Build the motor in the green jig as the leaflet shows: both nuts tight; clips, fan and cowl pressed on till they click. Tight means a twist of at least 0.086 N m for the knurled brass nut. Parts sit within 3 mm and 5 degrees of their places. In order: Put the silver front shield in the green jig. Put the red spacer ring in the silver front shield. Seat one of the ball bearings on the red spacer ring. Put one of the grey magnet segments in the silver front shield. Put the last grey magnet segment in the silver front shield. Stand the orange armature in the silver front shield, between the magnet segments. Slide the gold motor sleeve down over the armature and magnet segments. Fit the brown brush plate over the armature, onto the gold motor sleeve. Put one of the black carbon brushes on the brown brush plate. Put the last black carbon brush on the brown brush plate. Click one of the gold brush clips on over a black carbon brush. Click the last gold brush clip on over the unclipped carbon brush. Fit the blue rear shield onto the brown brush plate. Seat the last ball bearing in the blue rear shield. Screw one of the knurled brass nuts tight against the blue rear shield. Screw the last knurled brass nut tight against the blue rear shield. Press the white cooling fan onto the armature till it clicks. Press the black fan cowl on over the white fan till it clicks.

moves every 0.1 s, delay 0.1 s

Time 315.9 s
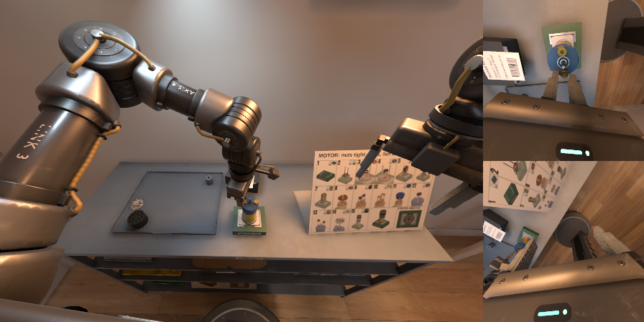C543 R576565299500600500570500428110e627491262 L501614325500600500476500403020e446518329

L501500497500441500500
L501500497500442500500e501505502
L501500497500441500500
L501500497500448500480
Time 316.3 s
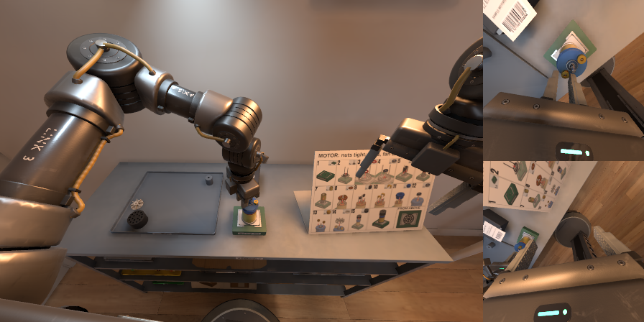C543 R576566299500600500570500428110e627491262 L502614324500600500557500418020e445521330

L501500499500483500500
L499500501500524500500
L498501502500547501500
L498500503500554500500e501491496
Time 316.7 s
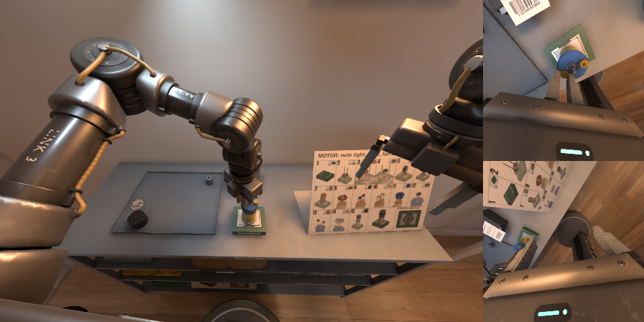C543 R576566299500600500570500428110e627491262 L502614324500600500570500428014e445523331

L498500504500556500500
L499500503500556500500
L500500503500555500500
L500500503500553500500
